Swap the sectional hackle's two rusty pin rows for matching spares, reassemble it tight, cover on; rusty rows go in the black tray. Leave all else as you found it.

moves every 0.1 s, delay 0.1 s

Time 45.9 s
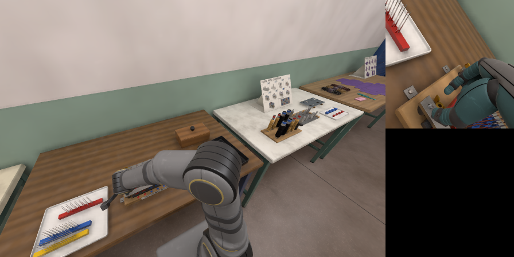C538 R424648320500600500437500578014t513521604i513559605m505537562e505557283 E474538

R497513499500517500500
R498516499500512500500
R499519500
R500516500
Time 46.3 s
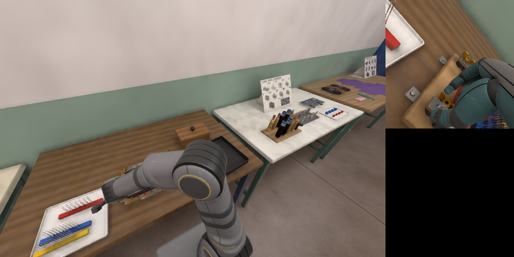C538 R423653320500600500454500589017t513518605i513560605m505536563e500560287 E474538

hold
hold
R500500500
hold
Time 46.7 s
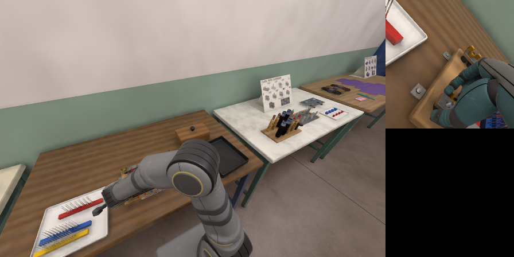C538 R423656320500600500454500589017t513518605i513560605m505536563e498560287 E474538

hold
Rt500506500i500495500
hold
Ri500495500
Rt500505500i500495500
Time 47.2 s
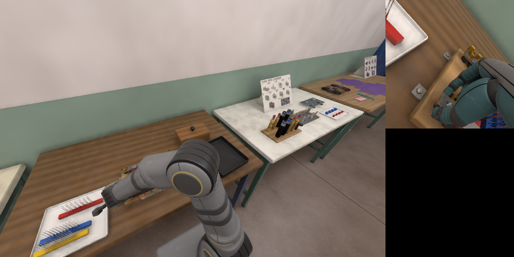C538 R423656320500600500454500589010t513523605i513555605m505536563e498560288 E474538

Rt500505500i500495500
Rt500504499i500496499
Rt501512496i502489496m500500498
Rt502519492i503481492m500500497
R501496501t502521492i503480492
R501490501t502522492i503479492m500500497
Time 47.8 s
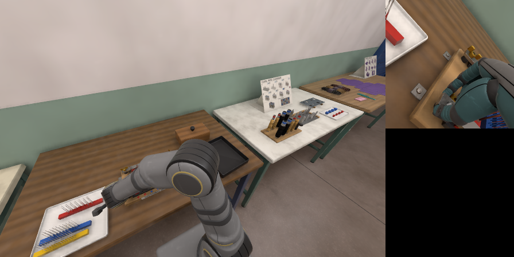C538 R423656320500600500454500589006t513526604i513553605m506536561e498560287 E474538

R501484501t502521492m500500497
R501482501
R502485498500499500500m500500497
R505490493500496500500
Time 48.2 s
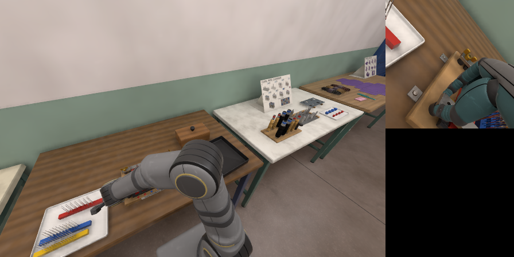C538 R423652320500600500454500589006t513526604i513553605m506536558e501559285 E474538

R511495484500492500500
R517498476500487500500m500500498
R521499471500485500500
R524500470500483500500
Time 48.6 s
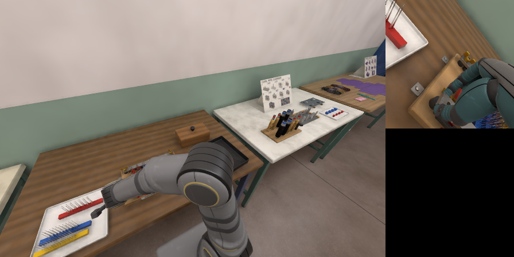C538 R427650314500600500445500584006t513526604i513553605m506536555e507556278 E474538

R521504475500485500500m500501498
R515512483499490500500
R507519492499495500500
R502522497
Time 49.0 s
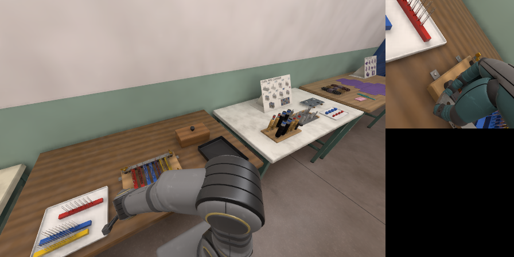C538 R433652306500600500433500574006t513526604i513553605m506537553e511555273 E474538

R500518499
R500511500
hold
hold
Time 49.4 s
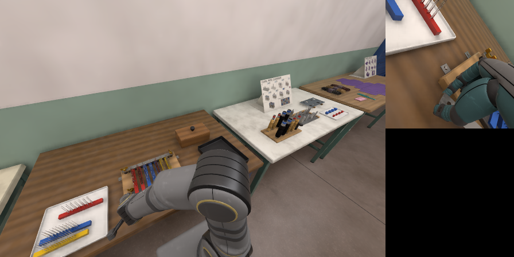C538 R433658305500600500432500573006t513526604i513553605m506537553e508556276 E474538

hold
Rt501516495i502484494
R501499501t500505499i501494499
R501498501t500499500i500501500
R501496501t500499500
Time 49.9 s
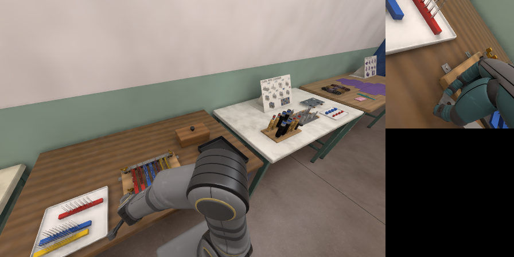C538 R433658305500600500432500573008t513525605i513553606m506537553e508556276 E474538

R500486501t500499500i500502500
R499476502t500499500i500502500
R497474505501503498500t500495500i500505500m500500501
R494480508502506496500i500505500m500499505
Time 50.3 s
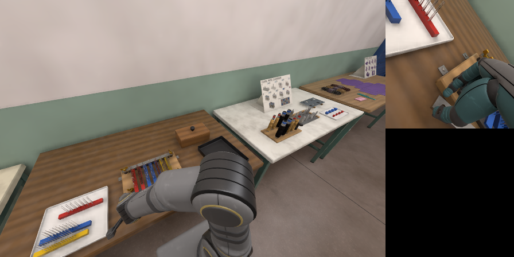C538 R433653305500600500432500573011t513523605i513556606m506537553e511555272 E474538

R490489512503511493500m500500505
R487494515505515492500m500500505
R485497517506517491500m500500505
R484498519506518490500
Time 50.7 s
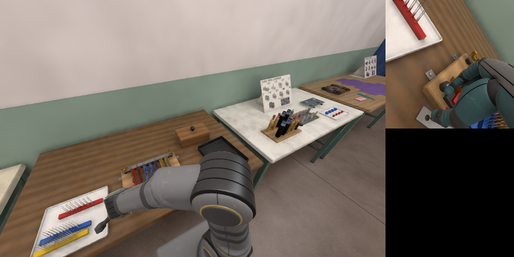C538 R430649309508600503443502582017t512519605i513560606m506537558e506556278 E474538

R484499520506518490500m500500503e466517534
R484499520506518490500
R484499521506518490500
R484499520506518490500
